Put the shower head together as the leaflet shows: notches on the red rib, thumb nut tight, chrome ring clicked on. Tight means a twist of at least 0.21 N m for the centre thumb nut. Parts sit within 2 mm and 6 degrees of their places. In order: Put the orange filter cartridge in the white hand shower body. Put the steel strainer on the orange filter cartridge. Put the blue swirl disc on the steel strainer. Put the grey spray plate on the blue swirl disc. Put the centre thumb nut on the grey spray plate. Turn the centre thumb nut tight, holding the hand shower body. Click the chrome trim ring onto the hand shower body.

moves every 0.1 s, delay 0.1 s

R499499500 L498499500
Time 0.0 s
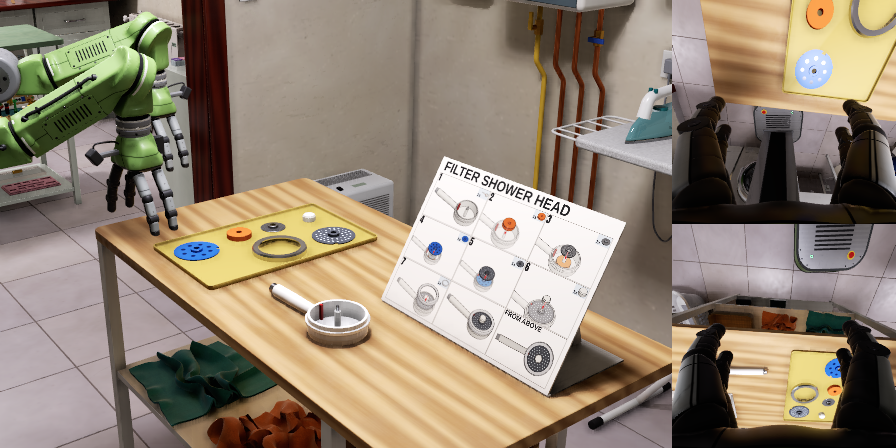C523 R412656621500600500433500574126t518426647i518574647m482574647r482426647e343621599 L403656705500600500568500426126t518574647i518426647m482426647r482574647e330609686

L494500503500498500500
L488500507500495500500
L480501513500490500500
L472501518500485500500
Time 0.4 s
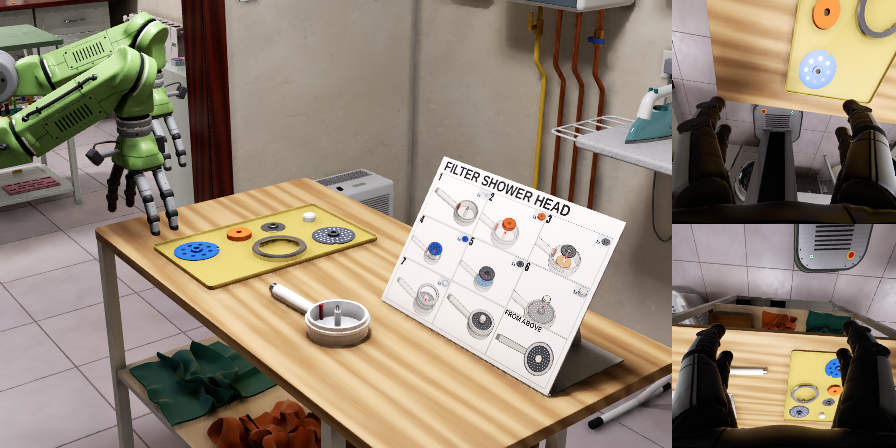C523 R412656621500600500433500574126t518426647i518574647m482574647r482426647e343621599 L399657708500600500573500431126t518574647i518426647m482426647r482574647e327611687

L465502523500483500500
L463502524500481500500
L462503525500481500500
L462503525500480501500
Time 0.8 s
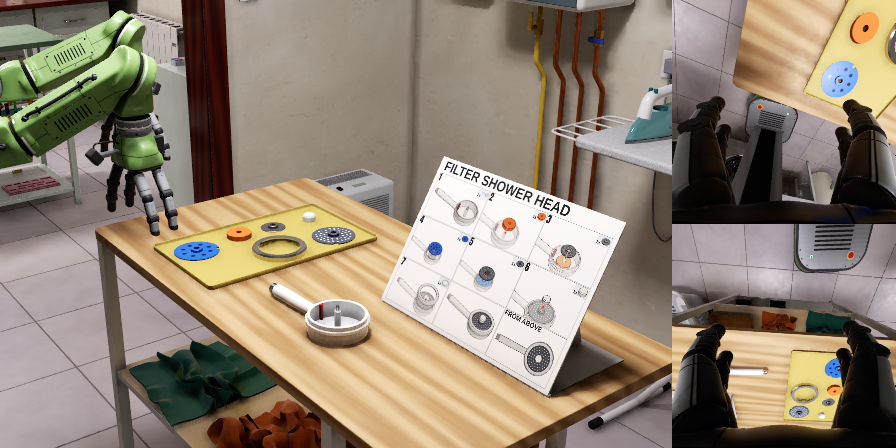C523 R412656621500600500433500574126t518426647i518574647m482574647r482426647e343621599 L385658717501600500588499452126t518574647i518426647m482426647r482574647e316615688

L462502525500480501500
L463502525500481501500
L463502525500481501500
L462502525500481501500
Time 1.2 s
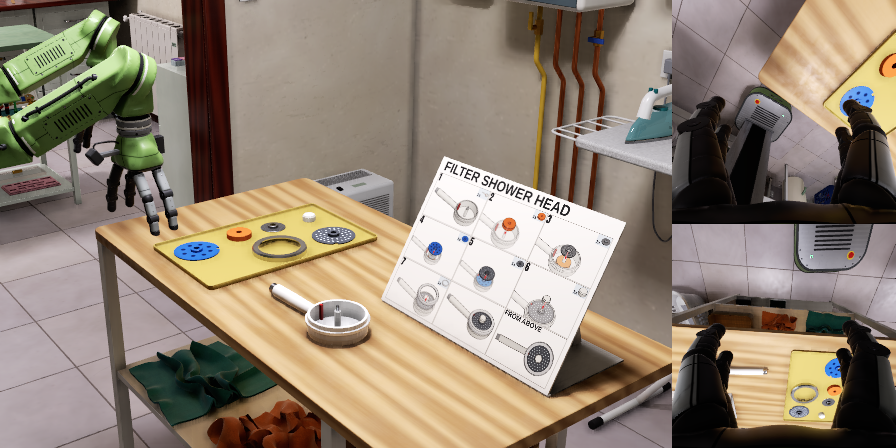C523 R412656621500600500433500574126t518426647i518574647m482574647r482426647e343621599 L370659728501600500598499478126t518574647i518426647m482426647r482574647e306618689

L462501524500481501500
L462501525500481501500
L463500525500480501500e483498501
L463500524500480501500
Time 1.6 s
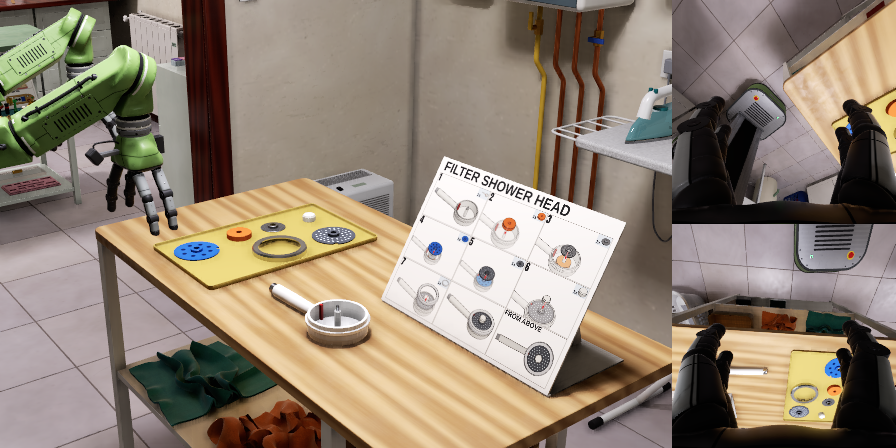C523 R412656621500600500433500574126t518426647i518574647m482574647r482426647e343621599 L355659738501600499600500505126t518574647i518426647m482426647r482574647e299619690

L463500524501481501500
L463500524501481501500
L465500523500482500500e489497502
L469499521500484500500
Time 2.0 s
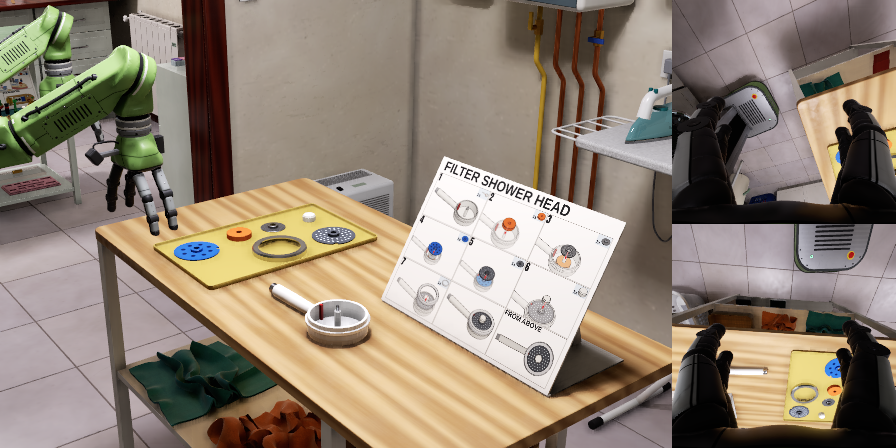C523 R412656621500600500433500574126t518426647i518574647m482574647r482426647e343621599 L340659748501600499595500532126t518574647i518426647m482426647r482574647e293619690

L474500516500487501500
L481499512501490501500
L489499507501494501500
R499500499 L495499503
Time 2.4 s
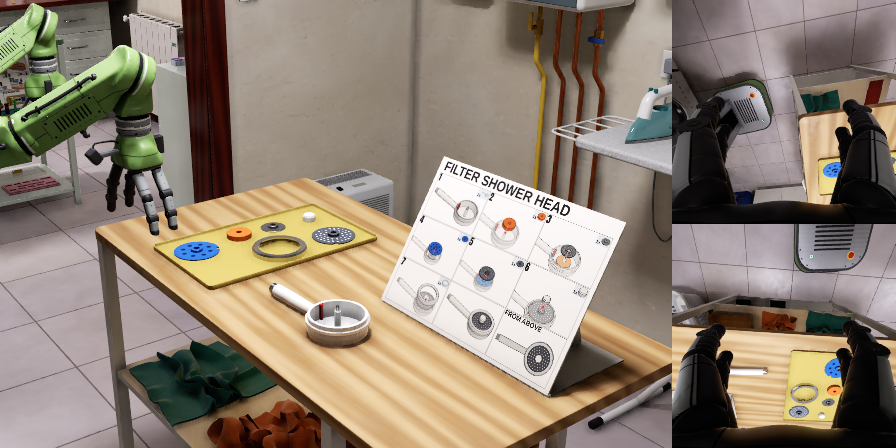C523 R412656621500600500433500574126t518426647i518574647m482574647r482426647e343621599 L332659753500600500589500546126t518574647i518426647m482426647r482574647e291618691

L498500500500500500500
hold
hold
B504497505
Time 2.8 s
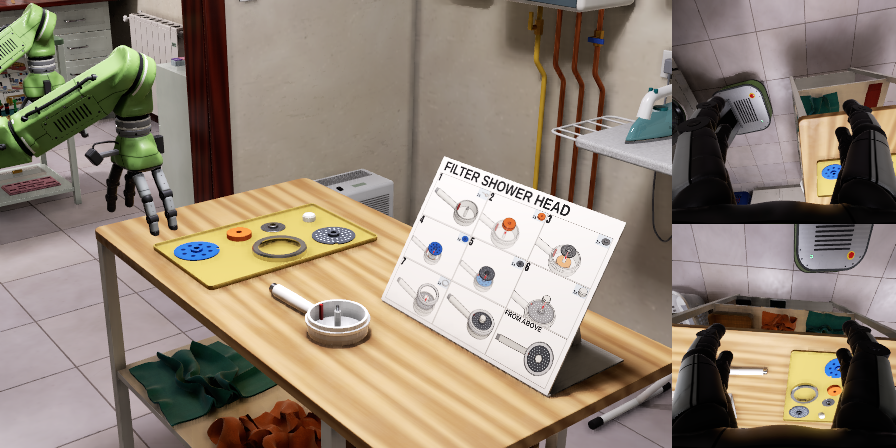C523 R412656621500600500433500574126t518426647i518574647m482574647r482426647e343621599 L332659753500600500589500546126t518574647i518426647m482426647r482574647e291619691

B514489517
B527479533
B538471545
B543467551
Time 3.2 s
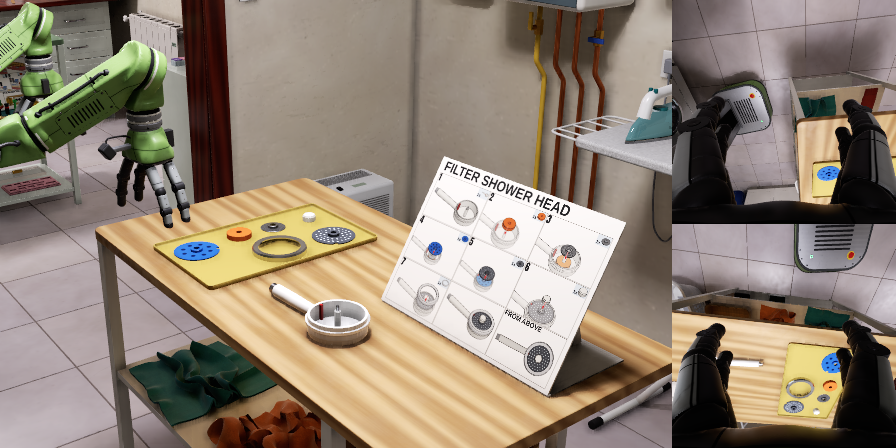C523 R421655631501600500427500568126t518426647i518574647m482574647r482426647e357621604 L331659756501600500585499553126t518574647i518426647m482426647r482574647e297619692

B543468551
B536472544
B526480531
B511491514
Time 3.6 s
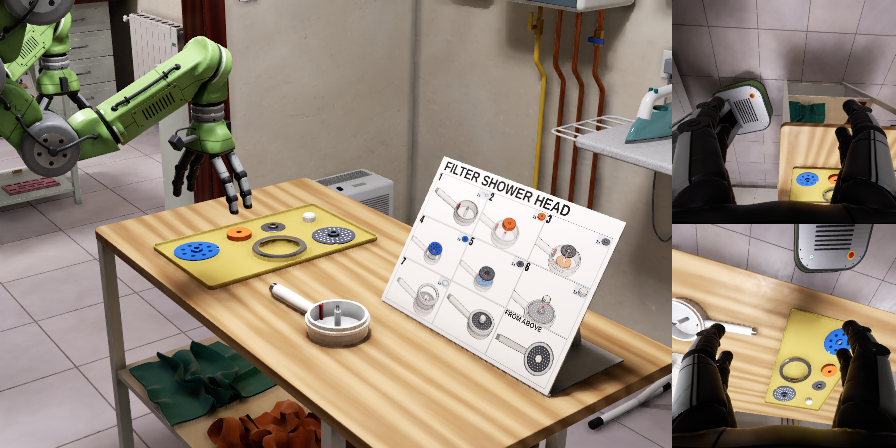C523 R443658649499600500419499559126t518426647i518574647m482574647r482426647e377621613 L337660762499600500578501563126t518574647i518426647m482426647r482574647e308619693

hold
hold
hold
hold
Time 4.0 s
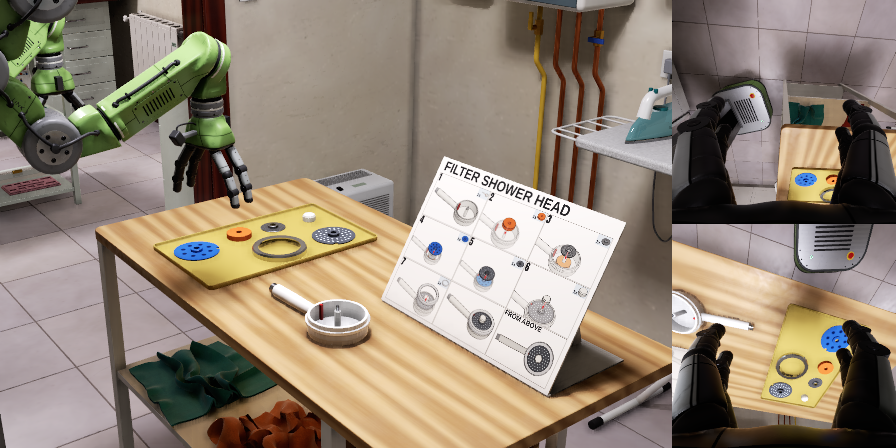C523 R439656649501600500419500558126t518426647i518574647m482574647r482426647e377621613 L333659761501600500577499564126t518574647i518426647m482426647r482574647e307619693

hold
hold
hold
hold
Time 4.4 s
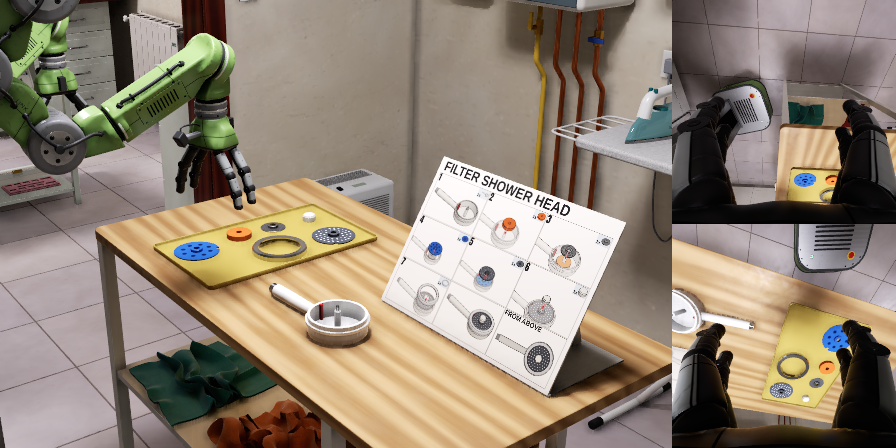C523 R442657650500600500419500558126t518426647i518574647m482574647r482426647e378621614 L336660763500600500577500563126t518574647i518426647m482426647r482574647e308619693

hold
hold
R499501500 L500501500
R501507500e501506501 L501506500e501506501
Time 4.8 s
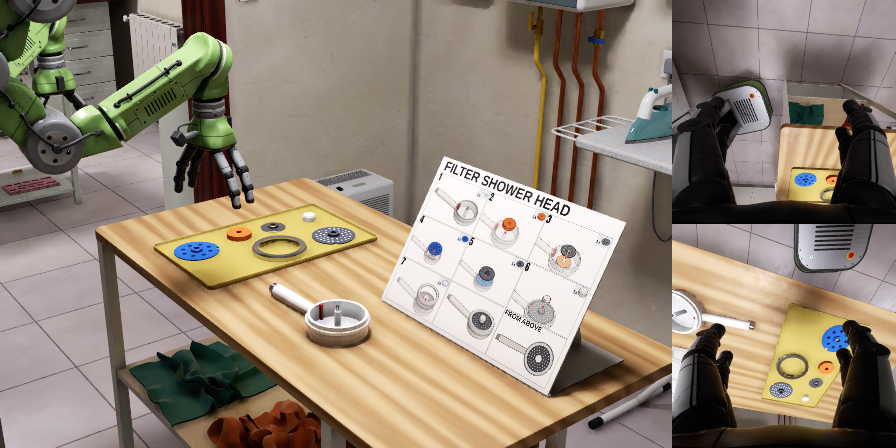C523 R440656649500600500419500558126t518426647i518574647m482574647r482426647e378621614 L334659762500600500577500563126t518574647i518426647m482426647r482574647e308619693

R502514500e501513500 L501513500e500514500
R501520499e500520500 L500520499e500520500
R499525499e500525500 L500525499e500524500
R498526499e500527500 L499527499e500525499
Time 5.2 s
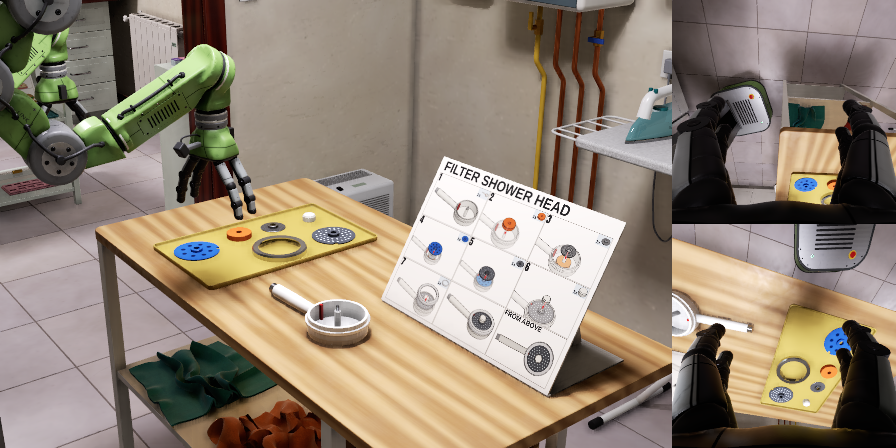C523 R441664650500600500419500558126t518426647i518574647m482574647r482426647e378628614 L335667762500600500577500563126t518574647i518426647m482426647r482574647e308626693

R499525499e500526500 L499525499e500525500
R499524499e500525500 L499524499e500525500
R499525499e500525500 L500524499e500525500
R500524499e500524500 L500523500e500524500
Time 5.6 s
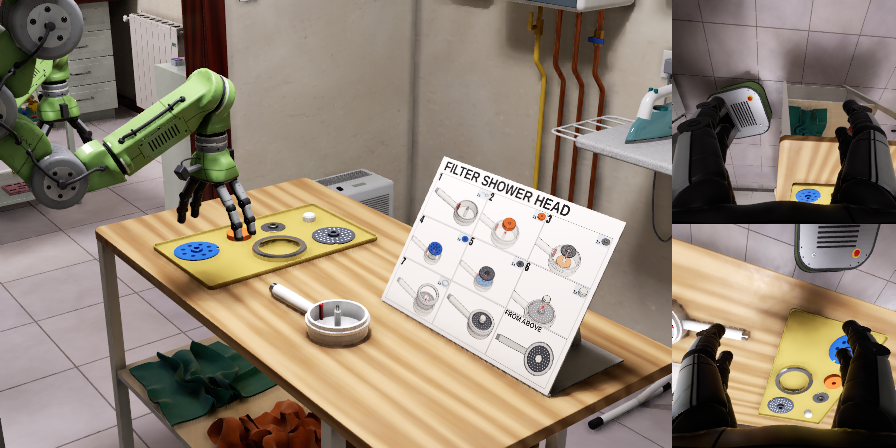C523 R441675650500600500419500558126t518426647i518574647m482574647r482426647e378639614 L335678762500600500577500563126t518574647i518426647m482426647r482574647e308636693

R500523499e500523500 L499522500e500523501
R500522499e500522500 L499522499e500523500
R499522499e500523500 L499522499e500523500
R499522499e500523500 L499522499e500523500
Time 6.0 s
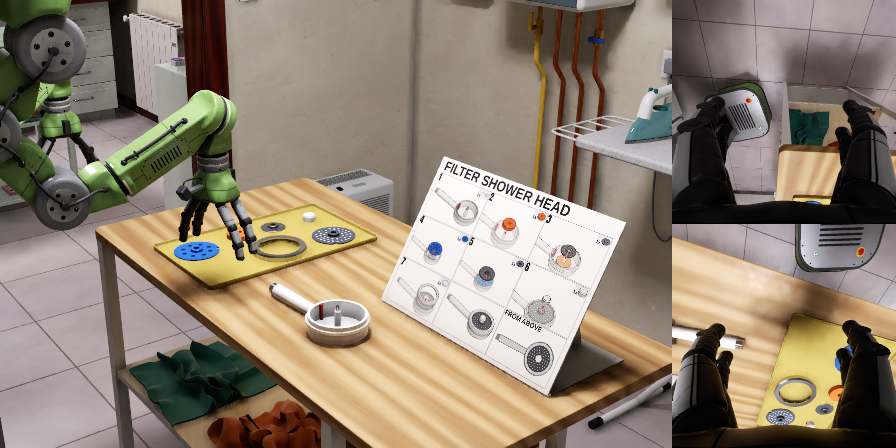C523 R441684650500600500419500558126t518426647i518574647m482574647r482426647e378648614 L335687762500600500577500563126t518574647i518426647m482426647r482574647e308646693

R499520499e501521500 L499520499e500522501
R500516499e501517501 L500516499e501519501
R500509499e501511501 L500508499e501512502
L500503499e500505501
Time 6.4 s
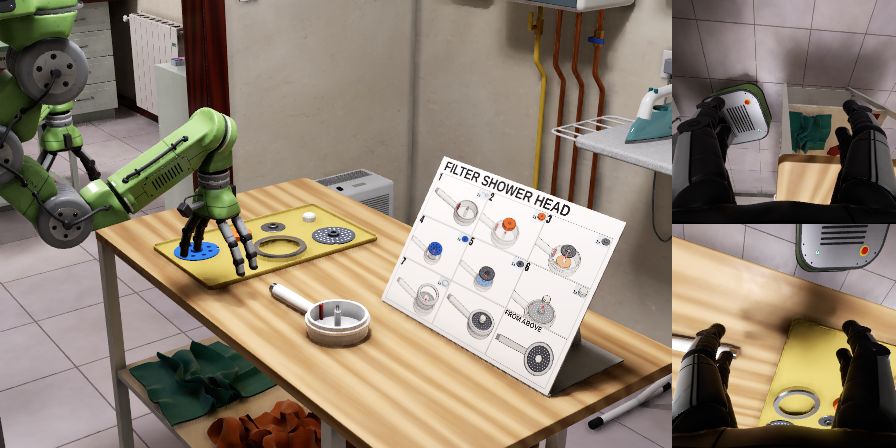C523 R441691649500600500419500558126t518426647i518574647m482574647r482426647e378656614 L335694762500600500577500563126t518574647i518426647m482426647r482574647e308653693

hold
hold
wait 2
R499499500 L499499500
Re501501501 Le501501501
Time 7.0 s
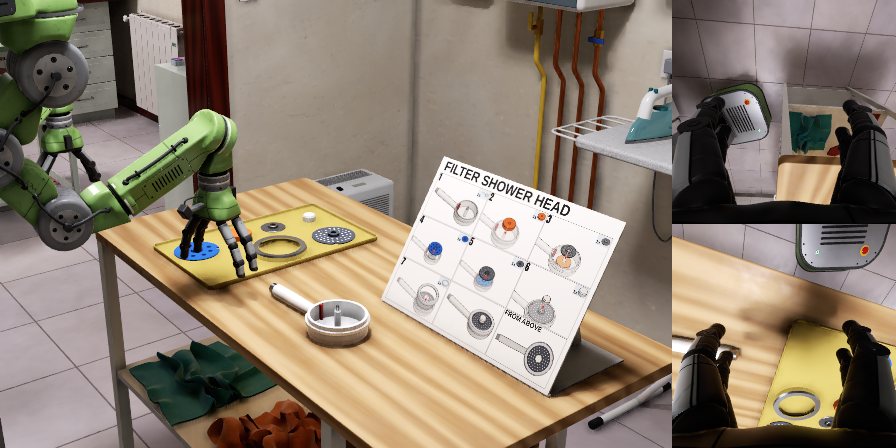C523 R441691649500600500419500558126t518426647i518574647m482574647r482426647e378656614 L335694762500600500577500563126t518574647i518426647m482426647r482574647e308653693

R499500499
L500500499
Re501500501 Le501501500
hold
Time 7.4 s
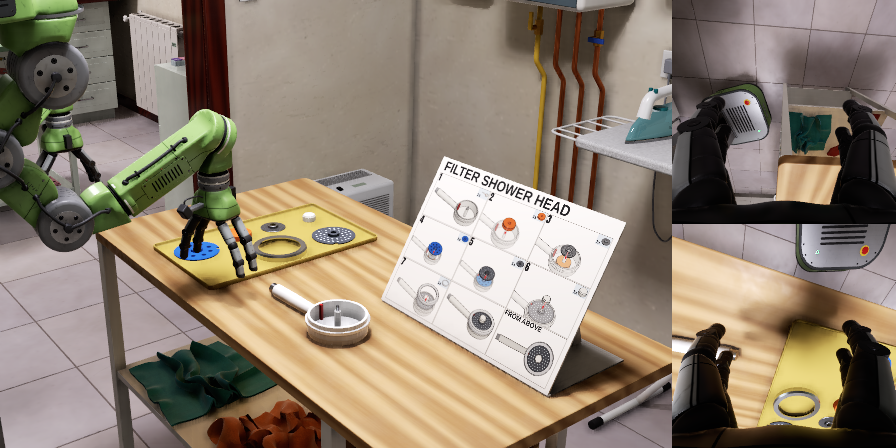C523 R441691649500600500419500558126t518426647i518574647m482574647r482426647e378656614 L335694762500600500577500563126t518574647i518426647m482426647r482574647e308654694

hold
hold
R500497505500499500500t500504500i500496500m500496500r500504500
R500495512500497500500t500509500i500491500m500491500r500509500
R500496522500494500500t500512500i500488500m500488500r500512500
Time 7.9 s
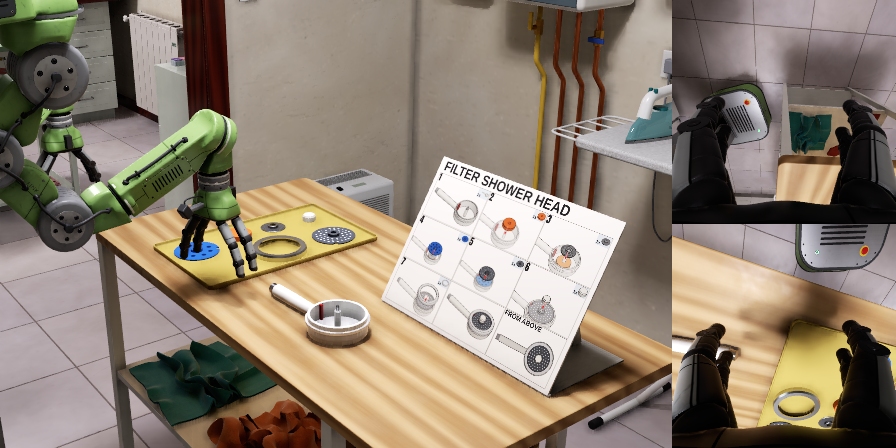C523 R441690651500600500418500558126t518428647i518571647m482571647r482429647e380655614 L335694762500600500577500563126t518574647i518426647m482426647r482574647e308654694

R500499530500491500500t500510500i500489500m500489500r500511500
R501500537501489500500t500508500i500489500m500489500r500511500
R501501541501489500500t500506500i500489500m500489500r500511500
R500501542501489500500t500505500i500489500m500489500r500511500
